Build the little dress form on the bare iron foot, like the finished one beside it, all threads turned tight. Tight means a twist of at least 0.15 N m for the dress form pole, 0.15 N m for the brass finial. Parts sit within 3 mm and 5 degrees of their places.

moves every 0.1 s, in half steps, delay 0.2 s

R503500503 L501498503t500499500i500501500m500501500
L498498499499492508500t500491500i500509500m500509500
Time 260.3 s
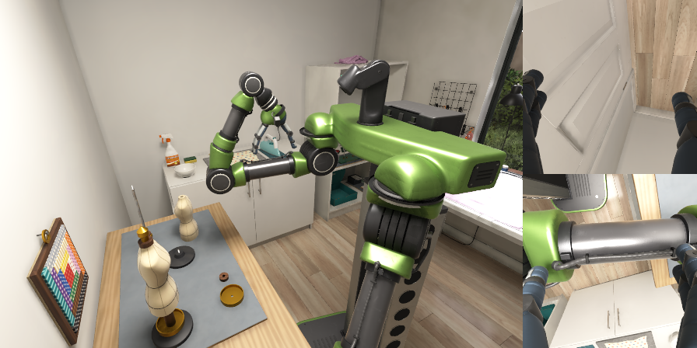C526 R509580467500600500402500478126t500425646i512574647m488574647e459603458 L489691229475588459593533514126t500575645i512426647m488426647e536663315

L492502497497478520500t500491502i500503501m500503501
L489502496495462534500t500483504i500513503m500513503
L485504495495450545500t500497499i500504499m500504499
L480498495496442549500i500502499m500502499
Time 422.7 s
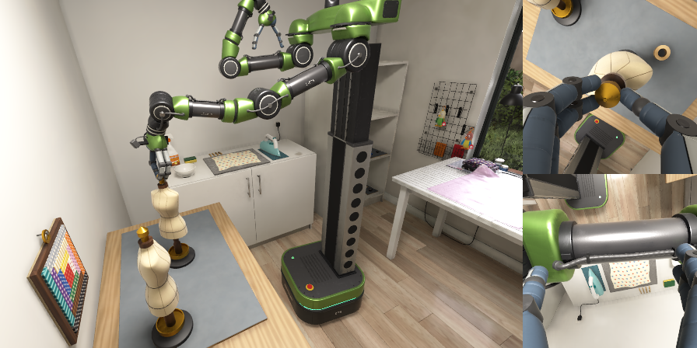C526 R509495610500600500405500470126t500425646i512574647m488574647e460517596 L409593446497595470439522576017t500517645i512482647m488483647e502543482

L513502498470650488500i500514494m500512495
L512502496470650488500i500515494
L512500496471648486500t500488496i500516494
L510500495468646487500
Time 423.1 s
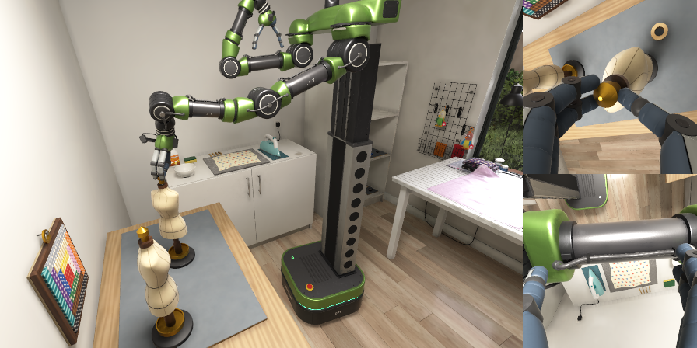C526 R509495610500600500405500470126t500425646i512574647m488574647e460517596 L409594447477591465507537592017t500516644i512481648m488482647e502542482

L508500494468644487500
L506500494468642487500
L506502494468642487500t500489497m500515494
L504502493468644489500
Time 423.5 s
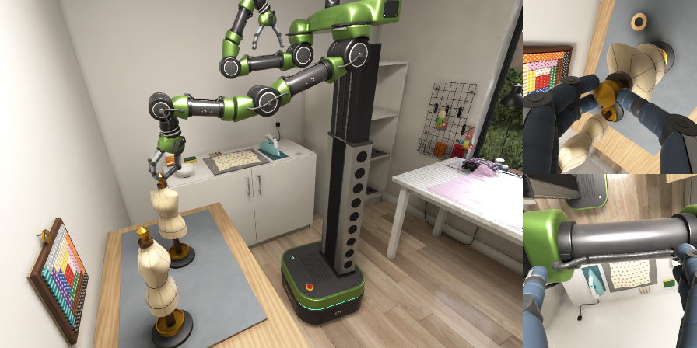C526 R509494610500600500405500470126t500425646i512574647m488574647e460517596 L410593446458588479573547549017t500515644i512481648m488481647e501540482

L503502492468648489500
L502502494468650489500
L499502496466650488500
L497504497466650488500t500487495i500513495m500511496
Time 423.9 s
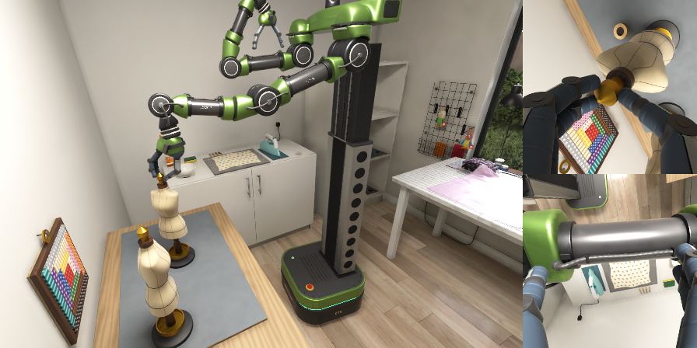C526 R509494610500600500405500470126t500425646i512574647m488574647e460517596 L410593445454589502585544472017t500517645i512482647m488483646e501540482

L496502499466650488500
L496502501468650489500
L497502503467648491500
L497502503467648491500
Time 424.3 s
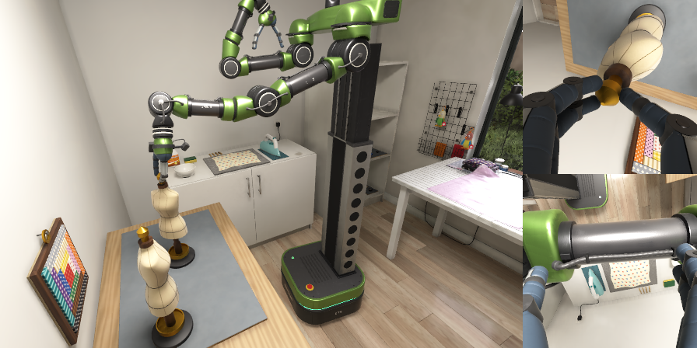C526 R509494609500600500405500470126t500425646i512574647m488574647e460517596 L410593445470593519533529410017t500518645i512484646m488484645e501541482

L497504503469644492500t500484494i500509497m500508498
L499504504471626492500
L499502504477602494500
L501502504484564497500
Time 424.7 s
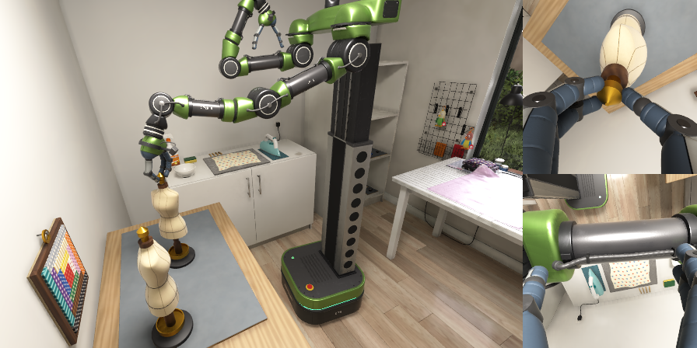C526 R509494610500600500405500470126t500425646i512574647m488574647e460517596 L409593445494598519454514412016t500519646i512486645m488485645e502542482

L501500503
L501500503497512501500
hold
hold
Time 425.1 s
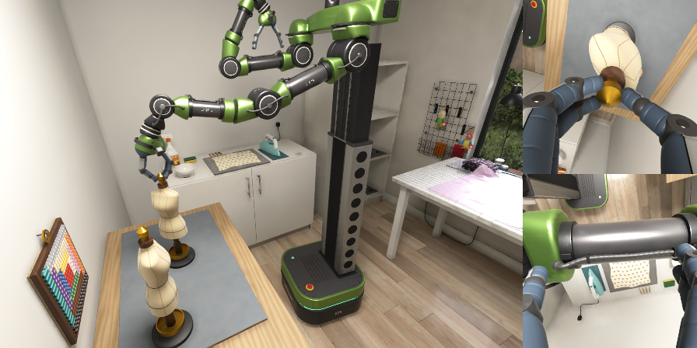C526 R509494610500600500405500470126t500425646i512574647m488574647e460517596 L409593445503600509420508440016t500519646i512486645m488485645e502543483

L504500501
Lt500492497i500504499m500505499
L504500501499502502500t500501500i500501500m500501500
L504500501501488503500t500502500i500499500m500499500
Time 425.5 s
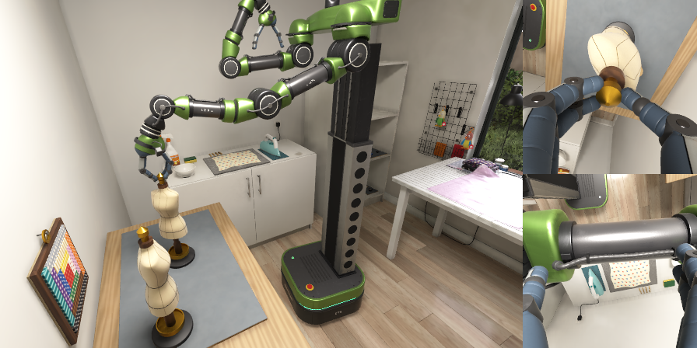C526 R509494610500600500405500470126t500425646i512574647m488574647e460517596 L409593445503600509419508441016t500518646i512485645m488484645e502543483

L506498500507462504500t500503500i500497500m500497500
L506496500515426505500t500503500i500496500m500496500
L509496499521394507500t500504500i500495500m500495500
L509496499526370511500i500495501
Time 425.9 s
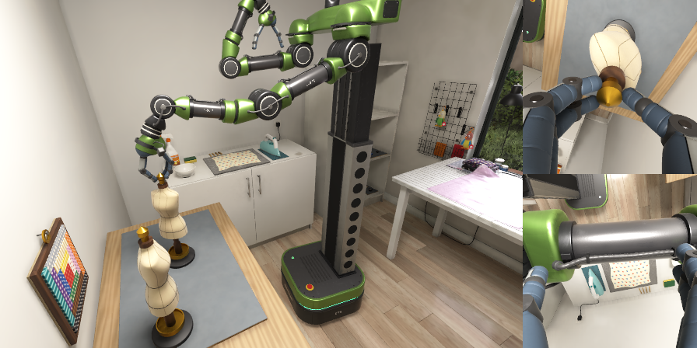C526 R509494610500600500405500470126t500425646i512574647m488574647e460517596 L409593445501599511426508433022t500521646i512483646m488482646e502544483

L511498499528356512500i500496501m500497501
L511498499528352512500m500498501
L510498501528350512500
L509498503528350510500i500499500
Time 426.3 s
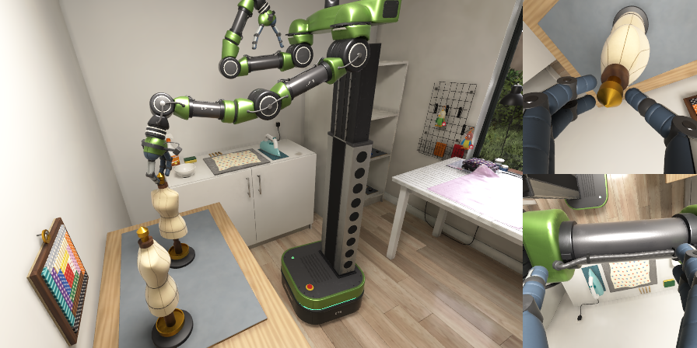C526 R509494610500600500405500470126t500425646i512574647m488574647e460517596 L409593445480596521499521402030t500525646i512478646m488477646e502543483

L511498506530350510500
L511498506530350510500
L511500506530350510500
L509500505528350510500
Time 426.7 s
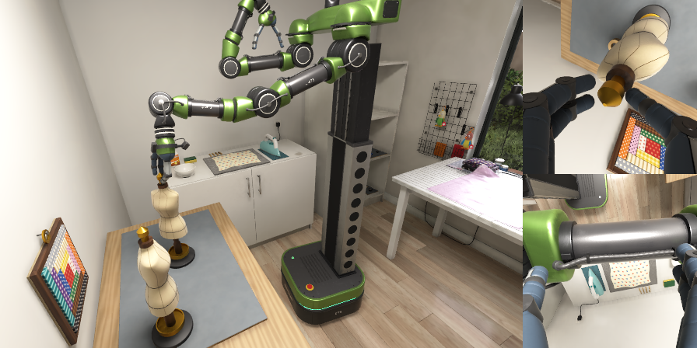C526 R509494610500600500405500470126t500425646i512574647m488574647e460517596 L410593446461591512563536431031t500525646i512477646m488477647e501542483

L506498506528352510500
L506498508530354510500
L506498508530356510500
L504498508530356510500
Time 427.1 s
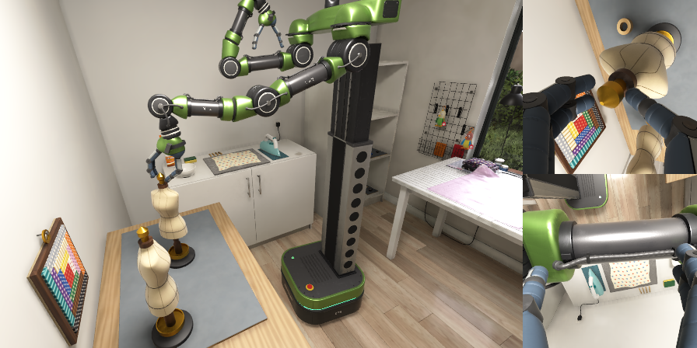C526 R509494610500600500405500470126t500425646i512574647m488574647e460517596 L410594446454588489588547508031t500525646i512477646m488477647e501541482

L502496505530354510500
L501496504530352512500
L501496504532350513500
L501498504532350513500
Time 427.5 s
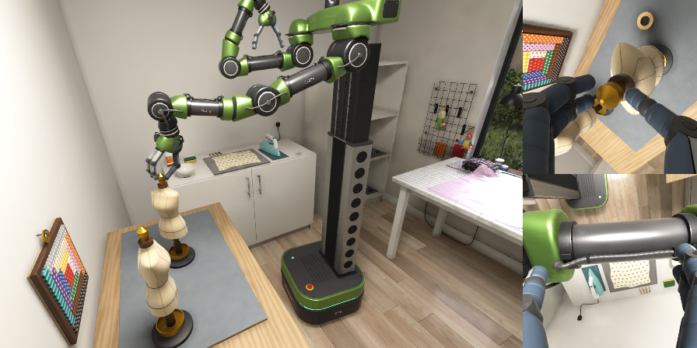C526 R509494610500600500405500470126t500425646i512574647m488574647e460517596 L409593446466589470547544576031t500525646i512477646m488477647e501540482

L499496502532348513500
L500496500532350513500
L500496500532350513500
L500498500530360512500
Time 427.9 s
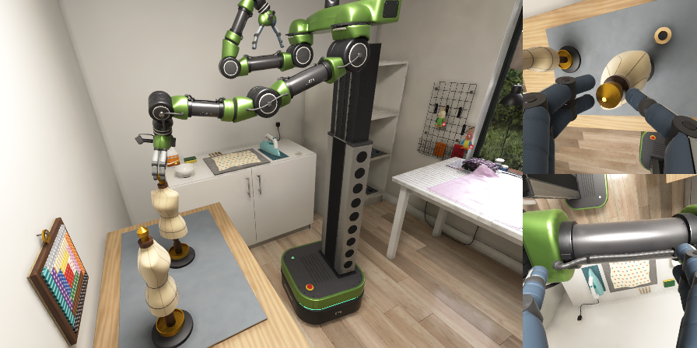C526 R509494610500600500405500470126t500425646i512574647m488574647e460517596 L409593446489593465467530590031t500525646i512477646m488477647e501541482

L500498500526378511500
L502498501518412508500
L502498501511450506500
hold
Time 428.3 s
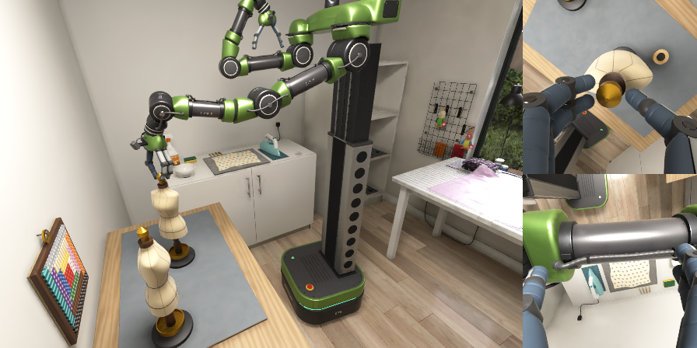C526 R509494610500600500405500470126t500425646i512574647m488574647e460517596 L409593446506598480411514544031t500525646i512477646m488477647e502542482

hold
L506496502
hold
hold
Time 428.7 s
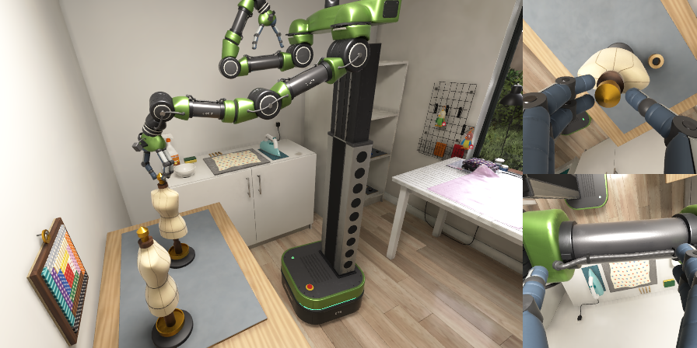C526 R509494610500600500405500470126t500425646i512574647m488574647e460517596 L408593446507598484405511531031t500525646i512477646m488477647e502543482

L506498502498502499500t500495500i500504500m500504500
L506500502t500494500i500505500m500505500
L505500504498504499500t500494500m500505500
Lt500494500i500505500m500505500
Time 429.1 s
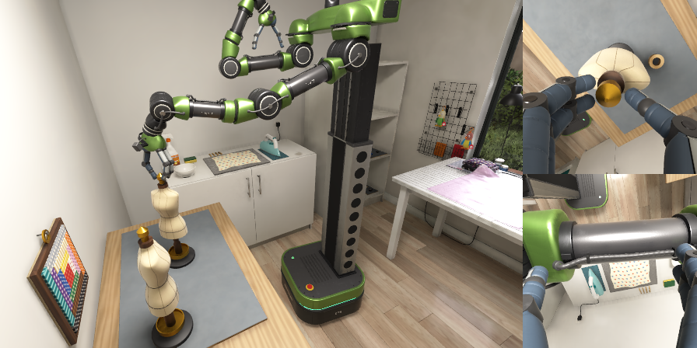C526 R509494610500600500405500470126t500425646i512574647m488574647e460517596 L408593446507598483406512531028t500523646i512478646m488478647e502543482

L505498504500506500500t500499499i500505500m500505500
L506498502498510499500i500501500m500505500
L506498502494532498500t500495498i500502499m500502499
L507500504487560495500t500488497i500506498m500505498
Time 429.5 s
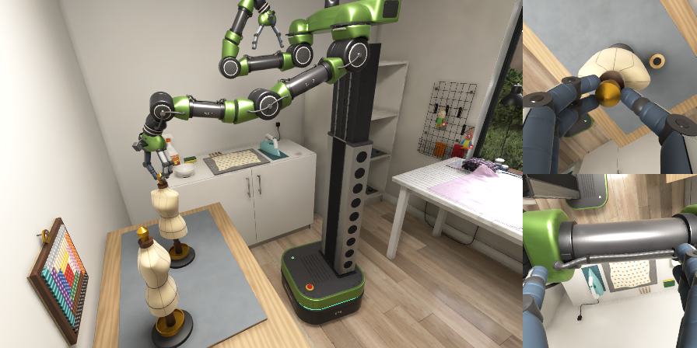C526 R509494610500600500405500470126t500425646i512574647m488574647e460517596 L409593446506598482407512534020t500520646i512482647m488483647e502543482

L506500506479596493500t500486495i500508497m500506497
L509502505476624490500t500487496m500507497
L511502504472640488500t500487495i500510496m500509496
L514502503472646488500t500487495i500512496m500511496
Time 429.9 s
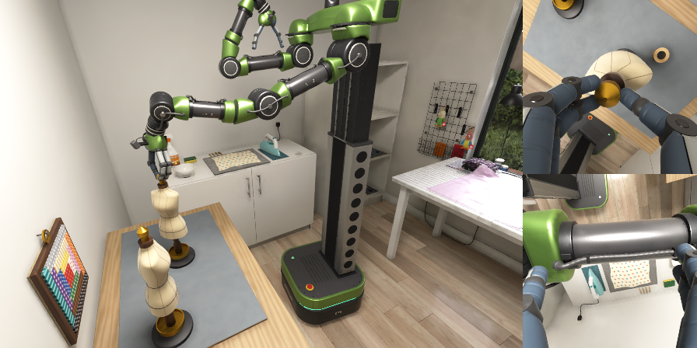C526 R509495610500600500405500470126t500425646i512574647m488574647e460517596 L409594446499596471432521570017t500517645i512482647m488483647e502543482

L515502501470648488500t500486495i500514495m500512496
L513500498470650488500
L511500498470650488500m500513495
L512500496470648488500t500488496i500516494m500514494
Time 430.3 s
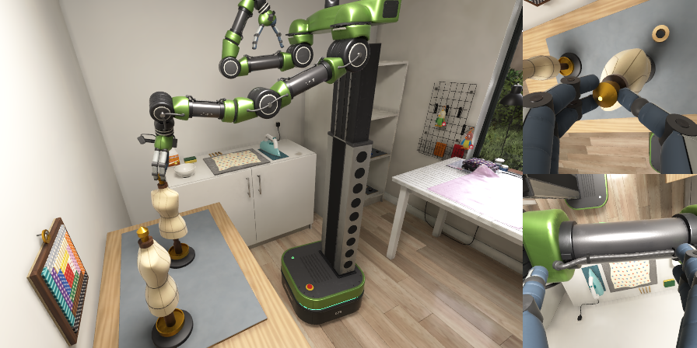C526 R509494610500600500405500470126t500425646i512574647m488574647e460517596 L409594447477591465507537593017t500516644i512480647m488482647e502542482

L510500495468646487500
L508500494468644487500
L506500494468642487500
L504500493468642489500
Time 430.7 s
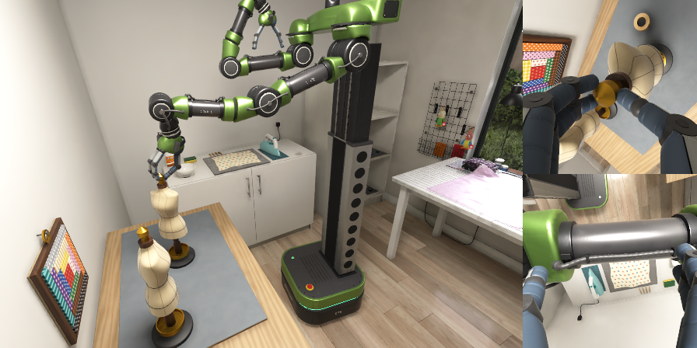C526 R509494610500600500405500470126t500425646i512574647m488574647e460517596 L410594446458588479573547549017t500515644i512480647m488481648e501540482

L504502493468644489500
L502502494468648489500
L501502496466650488500
L499502496466650488500
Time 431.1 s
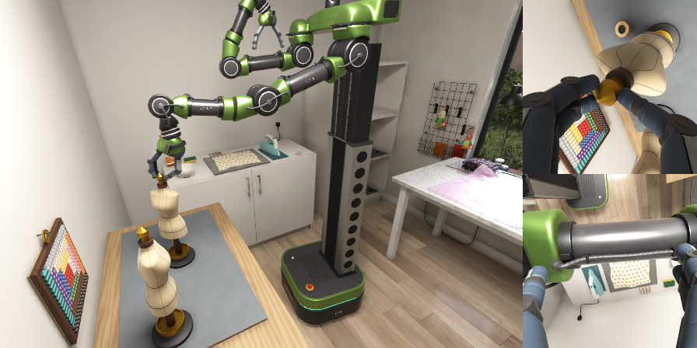C526 R509494610500600500405500470126t500425646i512574647m488574647e460517596 L410594445455589502585544472017t500516644i512481647m488482647e501540482

L499502497466650488500
L496502499468650489500
L497502501468650489500i500512495
L497502503468648489500
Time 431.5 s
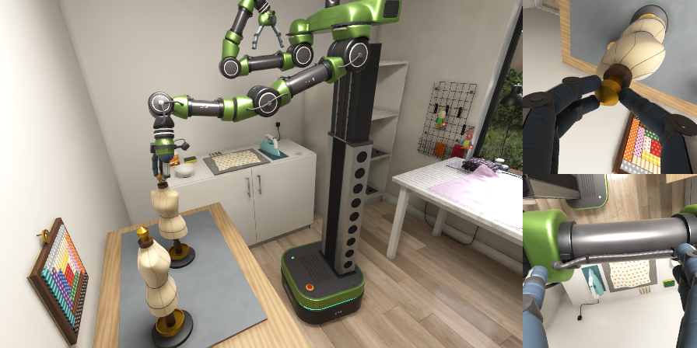C526 R509494609500600500405500470126t500425646i512574647m488574647e460517596 L410593445470594519533529410017t500518645i512484646m488484646e501541482

L499502504467648491500i500510497m500511497
L499502504469644492500
L499502504473626493500
L499500504479602495500
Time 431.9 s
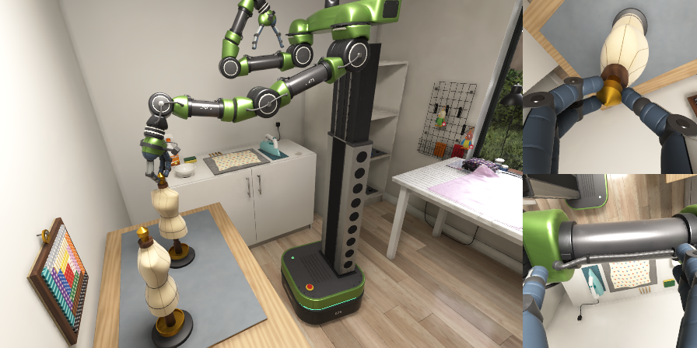C526 R509495610500600500405500470126t500425646i512574647m488574647e460517596 L409594445494598518454514412017t500519646i512485645m488485645e502542483

L501500504485564499500
Lt500483494i500508498m500509497
L504500501497512501500
hold
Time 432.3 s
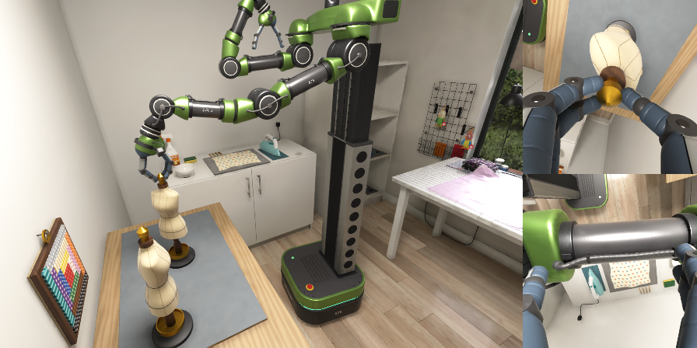C526 R509494610500600500405500470126t500425646i512574647m488574647e460517596 L409594445503600509420508440016t500519646i512485645m488485645e502544483

L504500501
hold
hold
Lt500492497i500504498m500505498
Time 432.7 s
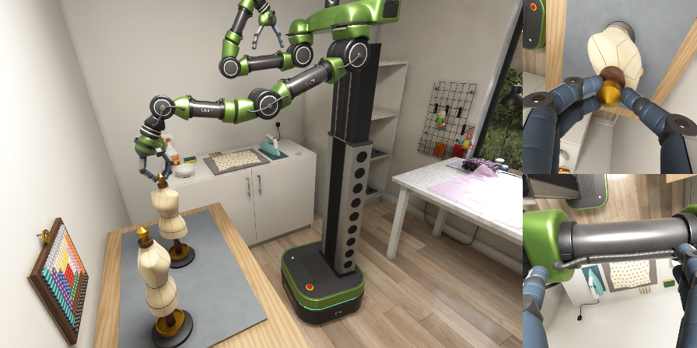C526 R509494610500600500405500470126t500425646i512574647m488574647e460517596 L409594445503600509419508441016t500518646i512485646m488485645e502543482

L504500501499498502500t500501500i500501500m500501500
L506498502503476503500t500502500i500499500m500499500
L506498500509446505500t500503500i500497500m500497500
L509498499518408508500t500503500i500496500m500496500
L509498499524380510500t500504499i500494500m500494500
L511498498528362512500i500495501m500495501
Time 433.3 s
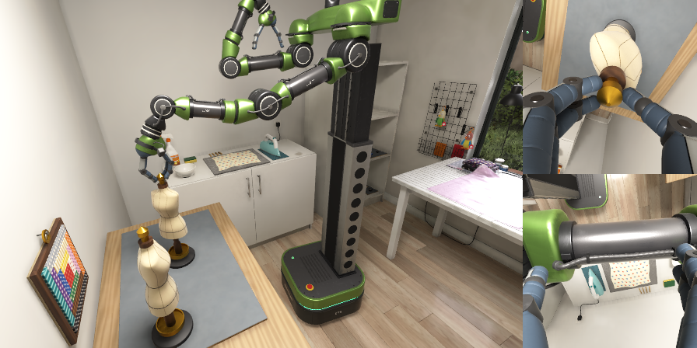C526 R509494610500600500405500470126t500425646i512574647m488574647e460517596 L409594445501599511426508433021t500521646i512484646m488483646e502544483

L511498499528354512500
L510498501528350512500i500498501
L509498503528350510500
L509498503530350510500t500499500i500499500m500499500
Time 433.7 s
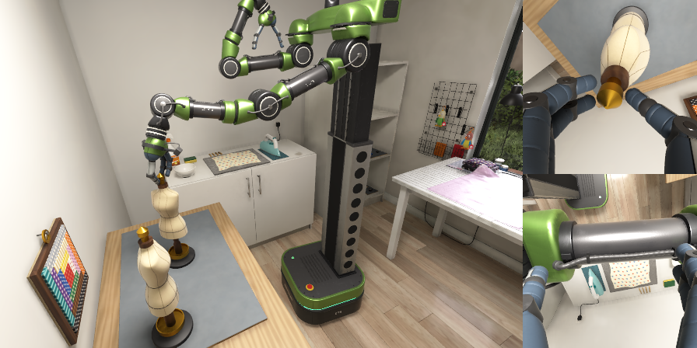C526 R509494610500600500405500470126t500425646i512574647m488574647e460517596 L410594445483596521488519403030t500525645i512478646m488478646e502544483

L509498503530350510500
L509498505530350510500
L508498507530350510500
L508498507530352510500
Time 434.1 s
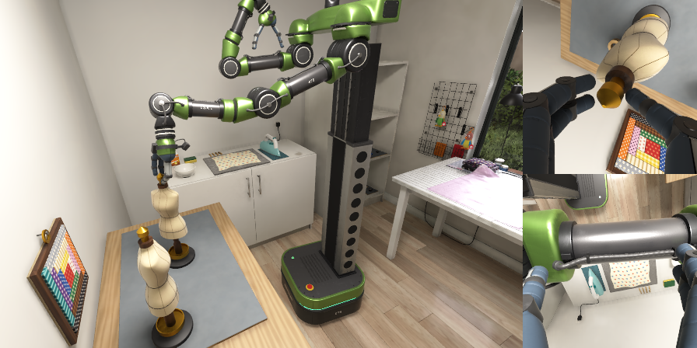C526 R509494610500600500405500470126t500425646i512574647m488574647e460517596 L410594446461591512563536432031t500525645i512477647m488477646e501542483

L508498507528354510500
L506498506528356510500
L504498508530356510500
L502498507530354510500
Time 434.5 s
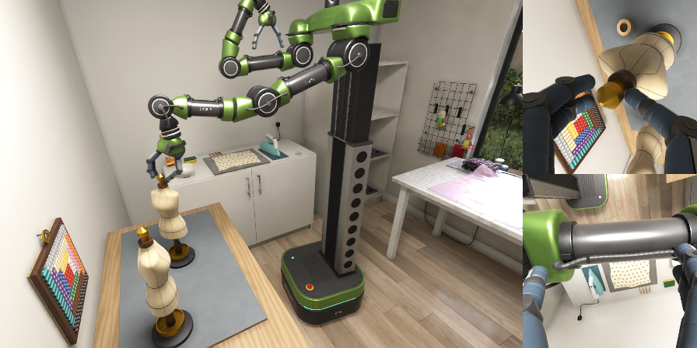C526 R509494610500600500405500470126t500425646i512574647m488574647e460517596 L410594446454588487586548518030t500524645i512477646m488477646e501541482

L502498507530352510500
L501496504530350510500
L501496504532350513500
L501496503532350513500
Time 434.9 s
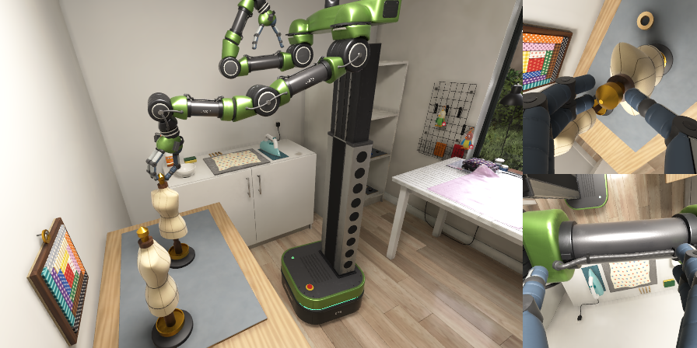C526 R509494610500600500405500470126t500425646i512574647m488574647e460517596 L409594446466589469547544576030t500524645i512477646m488477646e501540482

L501496503532350513500
L500496500532350513500
L498496499530352512500
L501498498525368513500
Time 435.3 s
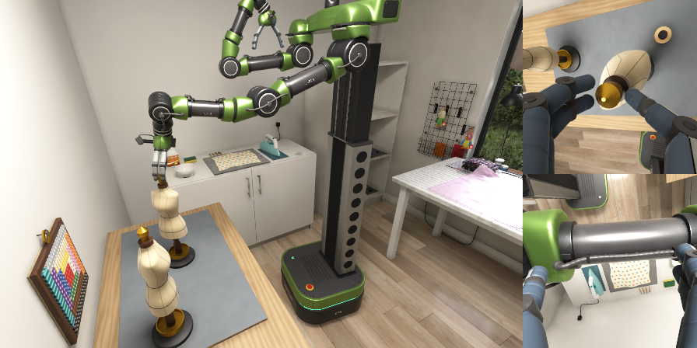C526 R509494610500600500405500470126t500425646i512574647m488574647e460517596 L409594446492594467458527587030t500524645i512477646m488477646e502542482

L500498500521392512500
L502498501514432507500
L504496501507466504500
L504496501
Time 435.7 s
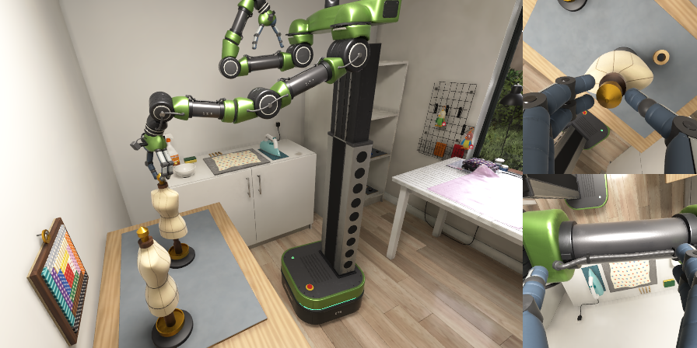C526 R509494610500600500405500470126t500425646i512574647m488574647e460517596 L409594446506598479411514544030t500524645i512477646m488477646e502543482

hold
hold
L505498504500502500500t500496500i500504500m500504500
Li500505500m500505500
